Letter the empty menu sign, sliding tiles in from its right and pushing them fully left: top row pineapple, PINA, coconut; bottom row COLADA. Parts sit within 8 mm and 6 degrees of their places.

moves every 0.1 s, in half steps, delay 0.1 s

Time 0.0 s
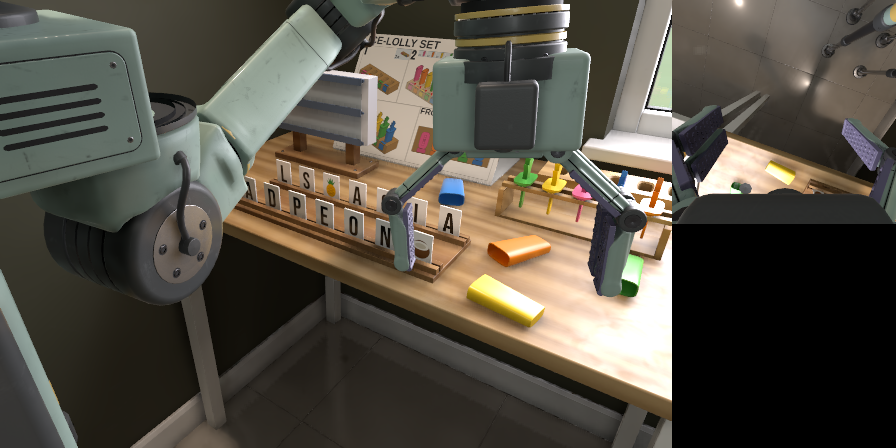C529 R528548320506599487405510530120e499513411

hold
R500494500
R500480500e500482500
R500464500e500464500
R500456500e500454500
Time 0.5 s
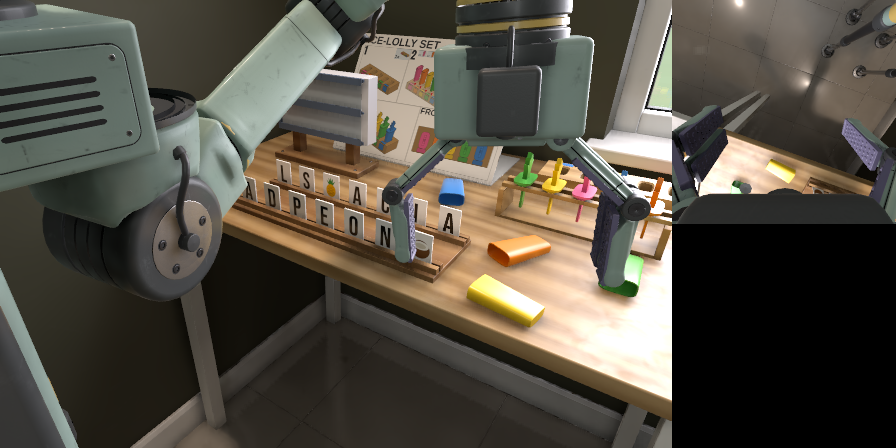C529 R528545320506599487405510530120e499511411

R500460500e500456500
R500470500e500468502
hold
hold
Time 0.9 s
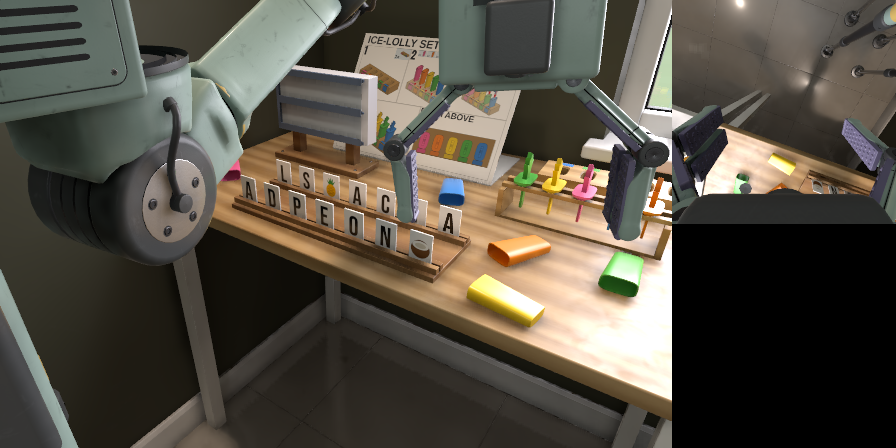C529 R528537320506599487405510530120e499503411

hold
hold
hold
R505502516506508496460
R515508535513518491460
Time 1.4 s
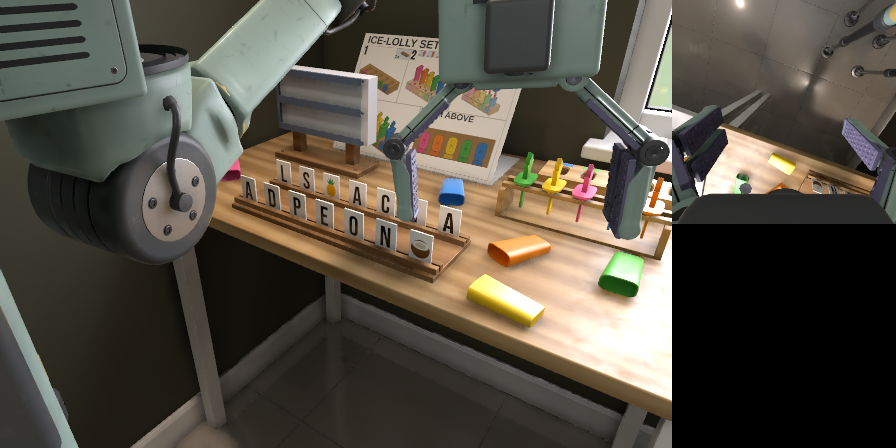C529 R528538320506599487405510530120e499502411

R525512558523530486460
R532516576531538481460
R538520591541546481460
R542522601547552480460e458500522
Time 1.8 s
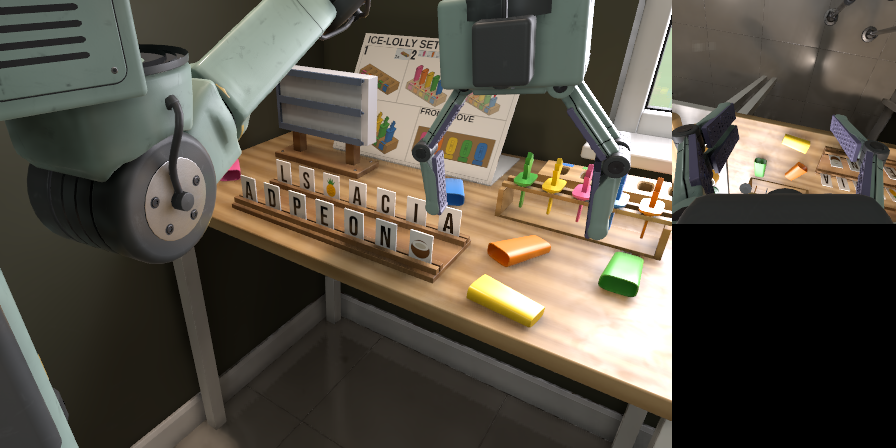C529 R533540331515599500414513550096e496505414

R545520605551552484460e450496524
R543520605553550488460e444488521
R540518597549546492460e439480515
R533516582544538494460
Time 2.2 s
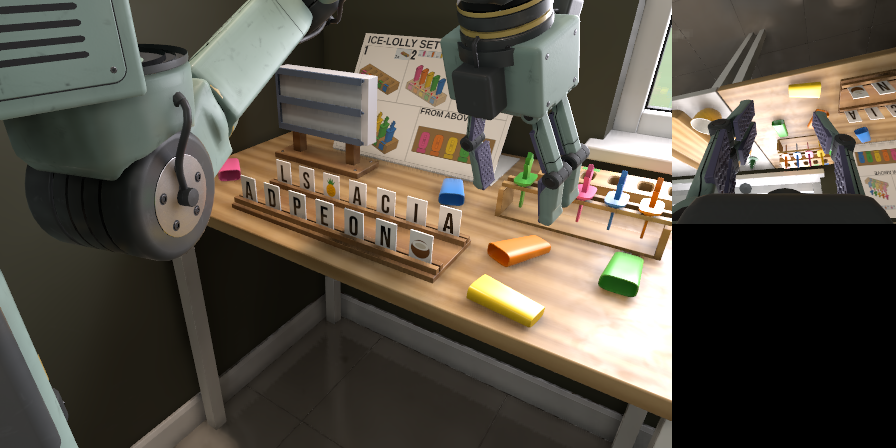C529 R542545353530592525440498580059e487505419

R525512562536528495466
R517508541524518496500
R510502521514510499500
hold
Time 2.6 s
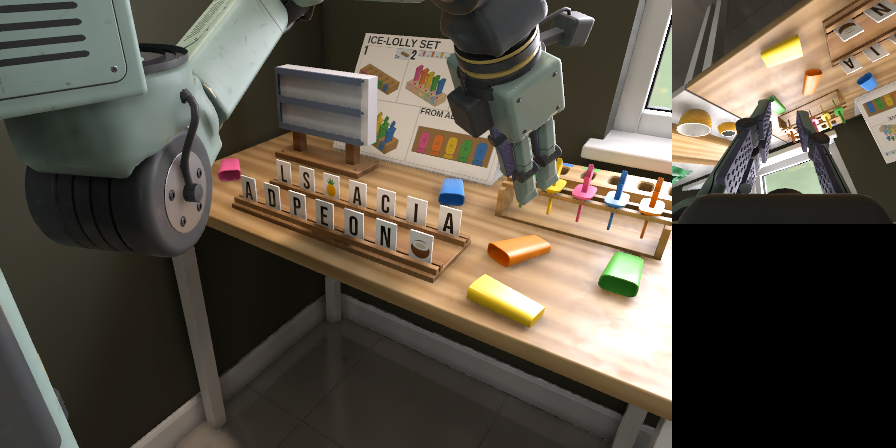C529 R548548367540583540458478588023e479504421

R500500500
hold
R500500502
R499502510502498504500
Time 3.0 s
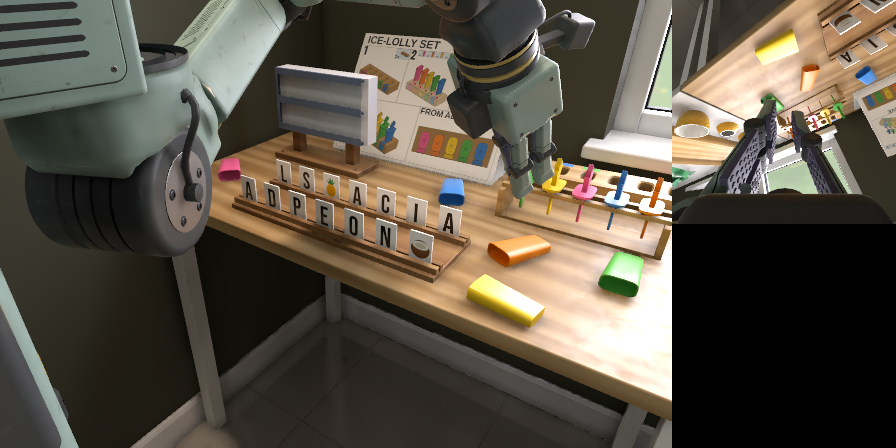C529 R548548368541582541460476588016e479504421

R494504523507498509500
R489508541514502521500
R483514560517508531500
R471520581513516535500
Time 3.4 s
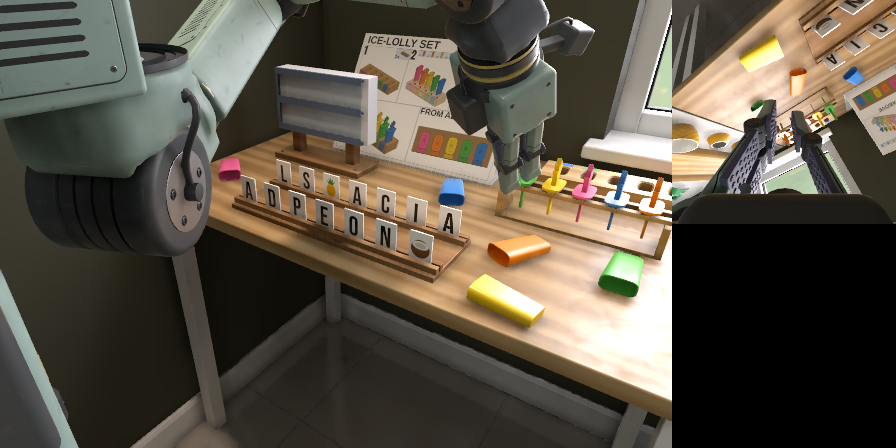C529 R546549374532582547463465586016e477503421

R458524600507522536500
R452524604505524532500e391514521
R451524606502526530500e387512511
R449522607502526530500
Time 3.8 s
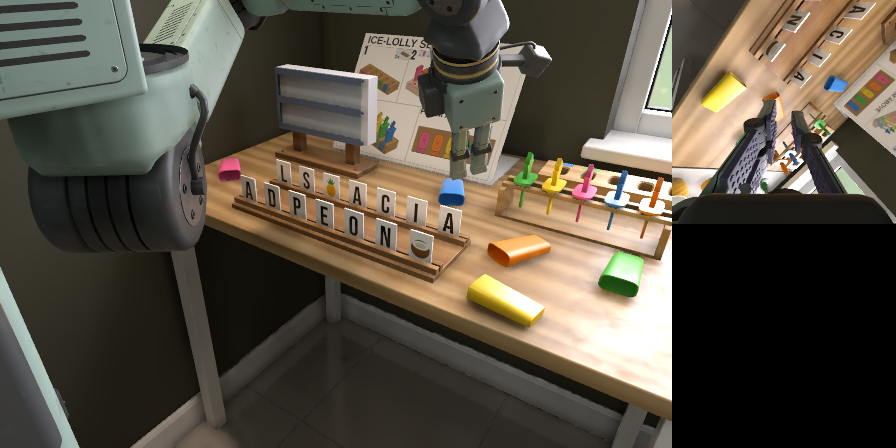C529 R538554395519586547488454588016e462507426

R448524605498526528500
R450526604498528528500e411522497
R448528605496528528500e414500485
R446528603494528529500e428502484
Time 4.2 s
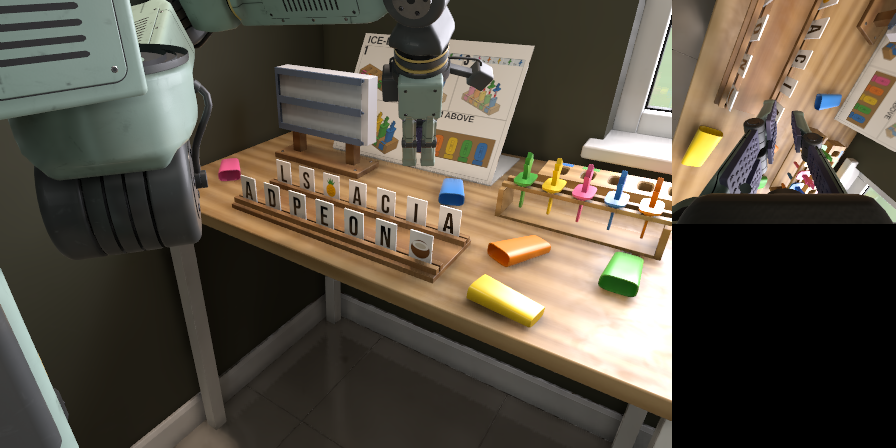C529 R527559418509590543515456588016e441512427

R446530599492526529500
R444536601488528529500
R444538595484526529500
R439544589478524530500
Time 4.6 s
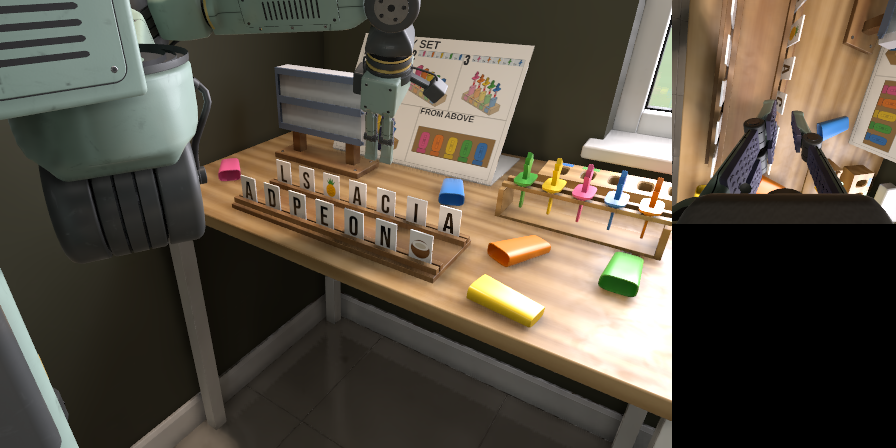C529 R515566439498594535541469586016e428515424

R439550581474522528500
R445550569476518524500
R454546556478516522500e508508505
R473540532487510515500e510490501
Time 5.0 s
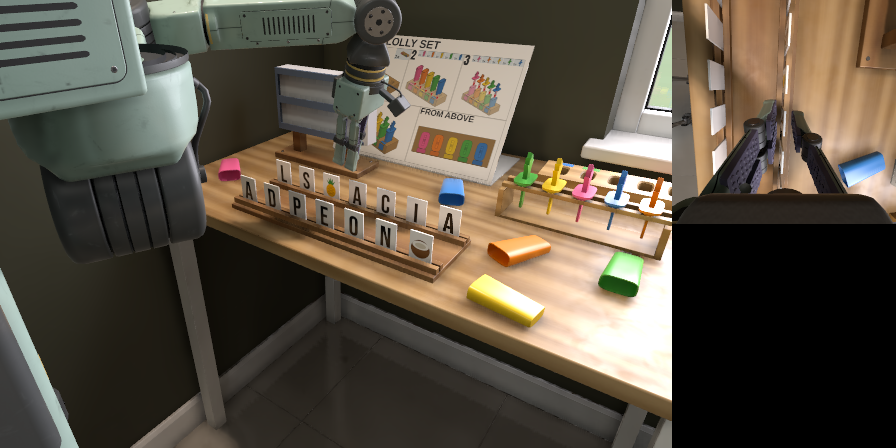C529 R503577456483597519557494582016e425520425

R489532513495504506500e506490500
R498520502
hold
hold
